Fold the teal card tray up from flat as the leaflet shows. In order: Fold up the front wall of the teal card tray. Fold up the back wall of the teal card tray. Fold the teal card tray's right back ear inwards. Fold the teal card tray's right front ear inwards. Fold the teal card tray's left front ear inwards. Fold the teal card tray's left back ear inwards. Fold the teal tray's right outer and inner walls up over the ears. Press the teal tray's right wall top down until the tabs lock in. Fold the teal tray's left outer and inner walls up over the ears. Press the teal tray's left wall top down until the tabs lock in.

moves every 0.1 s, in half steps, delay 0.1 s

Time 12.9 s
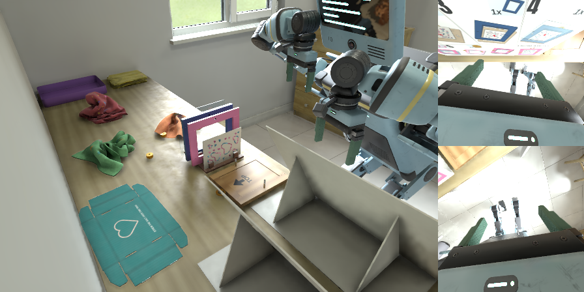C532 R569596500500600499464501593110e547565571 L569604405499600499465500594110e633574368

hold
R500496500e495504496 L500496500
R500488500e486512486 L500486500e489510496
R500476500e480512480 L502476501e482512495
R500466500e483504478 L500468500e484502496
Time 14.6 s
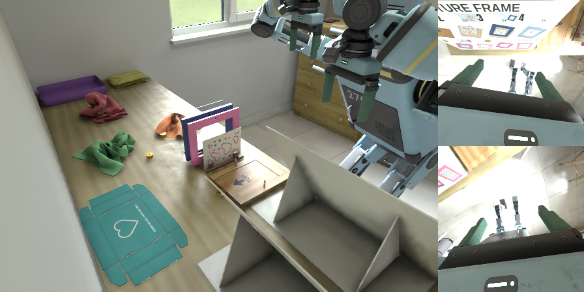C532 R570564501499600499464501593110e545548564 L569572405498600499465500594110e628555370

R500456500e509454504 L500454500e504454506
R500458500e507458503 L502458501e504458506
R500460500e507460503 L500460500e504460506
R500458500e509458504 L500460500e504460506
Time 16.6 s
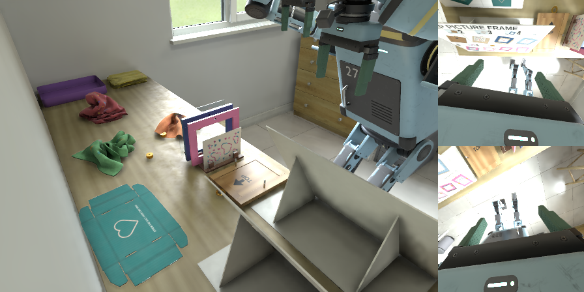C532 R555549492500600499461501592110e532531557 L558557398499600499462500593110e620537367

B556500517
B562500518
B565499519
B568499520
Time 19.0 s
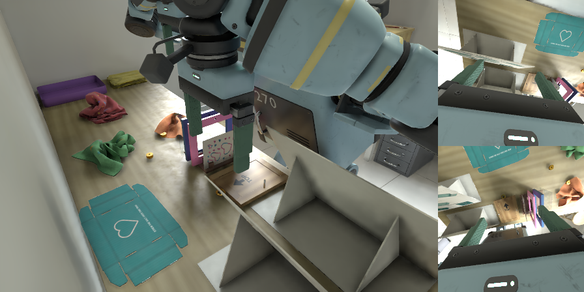C532 R474549432500600499444501583110e439531491 L495557339499600499445500583110e563537322

R499502497
R497508486501500496500
R494520469501500491500e500508486
R490534450502500487500e499514476
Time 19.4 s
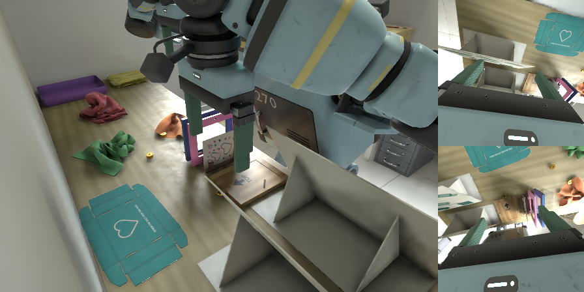C532 R473552428505600500444503583110e438532489 L495557339499600499445500583110e563537322

R485550432499500483500e499524466
R479568416498502482500e499532458
R472586405498504482500e501534455
R464608399498504484500e502542453
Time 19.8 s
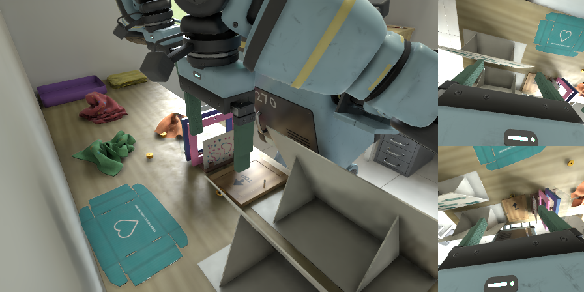C532 R469565411517599499446510583110e438539481 L495557339499600499445500583110e563537322

R456626401498506489500e506548448
R448644405497506493500e508554448 L500500500
R440660414496504499500e511558447
R434668429496502507500e513558451
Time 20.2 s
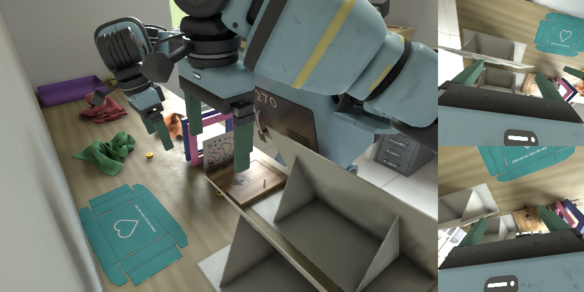C532 R457595391522597497449514585110e440550469 L495557339499600499445500583110e563537322

R430666446497500512500e517558453
R429656462498496518500e519554460
R432644476497494522500e519552465
R437622487497492522500e519544472
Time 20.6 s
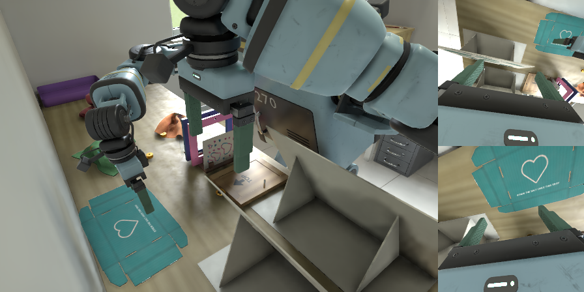C532 R442629382511599497446509584110e444562460 L495557339499600499445500583110e562537322

R444600494498490521500e518538476
R455580499499490519500e515532481
R466558501500492514500e512524486
R477534502501496510500e506512492
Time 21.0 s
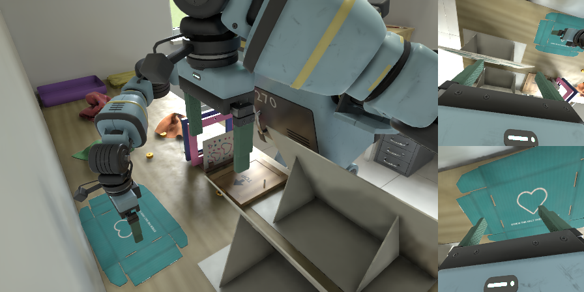C532 R431647381497600497439501580110e448570455 L495557339499600499445500583110e563536322

R490516501501498506500e503506495
hold
hold
hold
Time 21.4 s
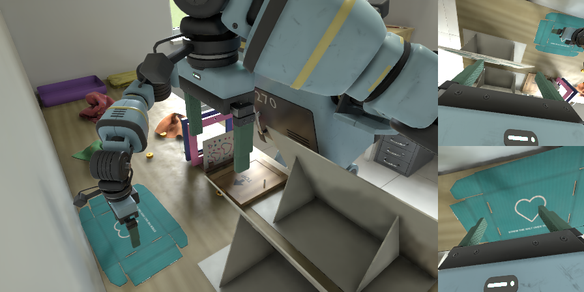C532 R431649381496600497439500579110e448570455 L495557339499600499445500583110e563537322

R500502500500500500483
R497506501
R495512504501500498465
R495518504502500497500
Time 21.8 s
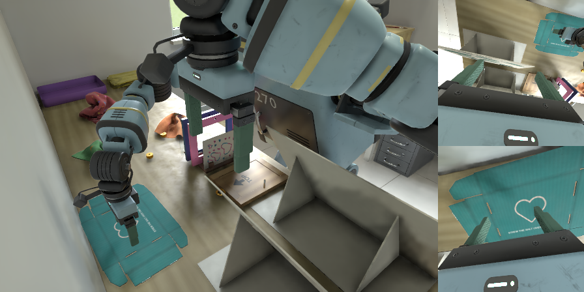C532 R430650381496600497439500579079e449571454 L495557339499600499445500583110e562537322

R495522504503500495491
R496522502
R499520502501500498500
R500520500501500498500
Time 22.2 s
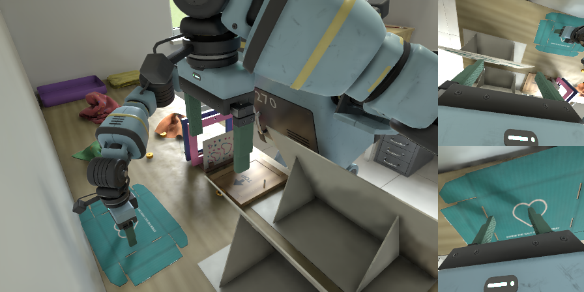C532 R429654382499600499439500579070e451575453 L495557339499600499445500583110e562537322

R500520500
R500516500501500498500
R500514500
hold
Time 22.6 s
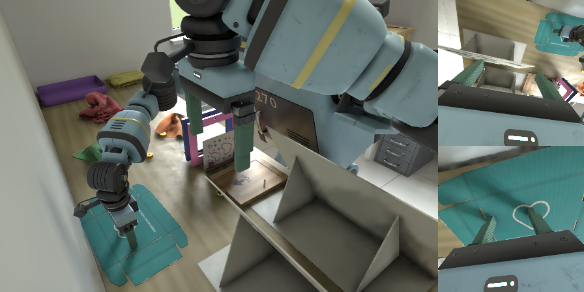C532 R429656382500600499439501579070e452577451 L495557340499600499445500583110e563537322

R500514500
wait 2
R502514504503500499500
R508514510505500496500
R517512518508500491500
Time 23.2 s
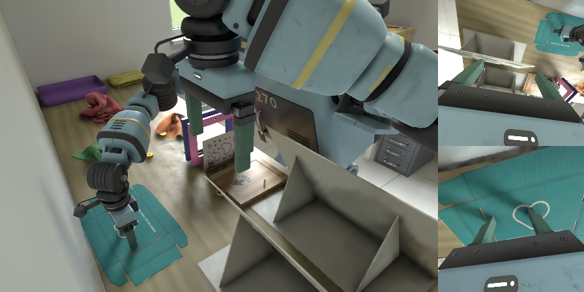C532 R430656382501600500439501579070e452577452 L495557339499600500445500583110e563537322

R527512528511500488500
R533512537513498484500
R535512541517498482500
R539512543518498481500
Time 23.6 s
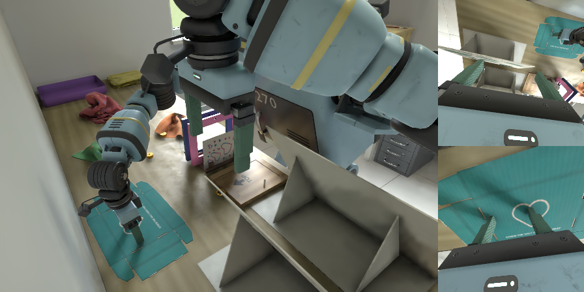C532 R434656388510599507439501579070e450577454 L495557339499600499445500583110e563537322

R541512547518498481500
R543512548519498479500
R541512547518498481500
R537512542517498482500
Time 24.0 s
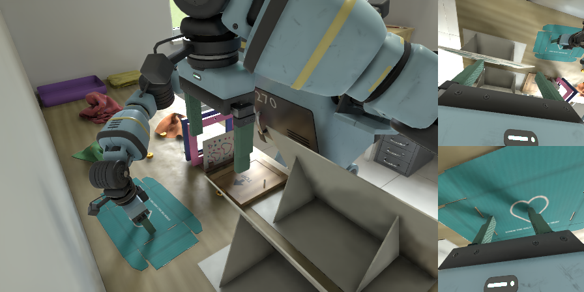C532 R442656396523596517438501579070e448578457 L495557339499600500445500583110e562537322

R533512537514498483500
R528512531512498486500
R522512524509498489500
R515514517
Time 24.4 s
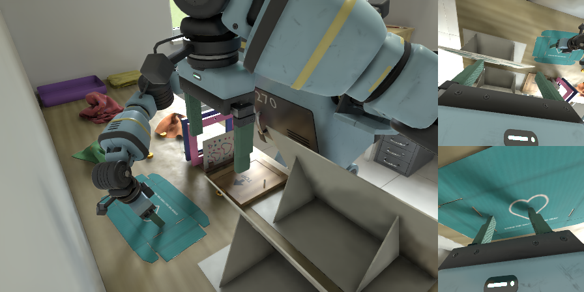C532 R446656401531592524437501578070e448579458 L495557339499600499445500583110e563537322

R509516511
R509516508504500498500
R507518507
hold
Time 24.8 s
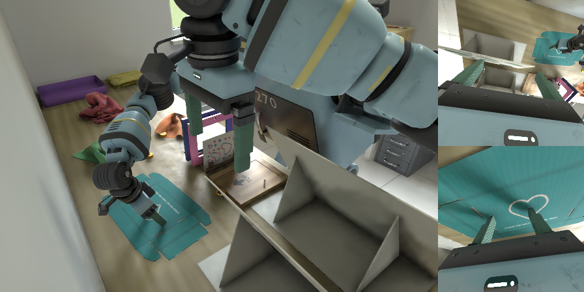C532 R446656401531592524437501578070e448579458 L495557339499600499445500583110e562537322

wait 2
L497502501
L489506509500502500500
L473516525499506502500e481494507
L457528546496512502500e469490513
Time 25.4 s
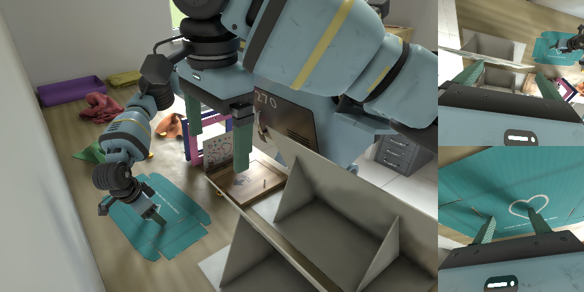C532 R446656401531592524437501578070e448579458 L492559342499600499446500584110e561536322

L446540567496516502500e456490519
L436554585498520503500e444490525
L433568604497524505500e436488534
L437578616497526505500e432486541
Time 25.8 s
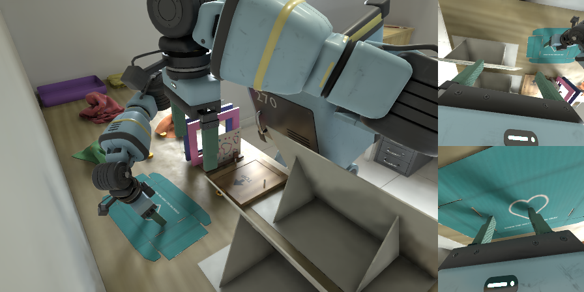C532 R446656401531592524437501578070e448579458 L481568357497600497457501590110e549534328

L446592628498530503500e426486549
L459602634499530502500e426488556
L475606635502530501500e428490560
L491612631502532501500e432492565
